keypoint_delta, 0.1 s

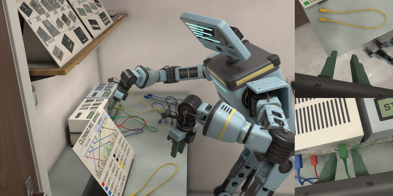R -237 775 1817, -51 85 7, 14 0 99, 31. L 79 677 1130, -21 96 21, 71 0 71, 29. Base. Camera 900, -2 37 93, 100 5 0

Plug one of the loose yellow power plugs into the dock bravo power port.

R517479491499499499498499499 L500500500
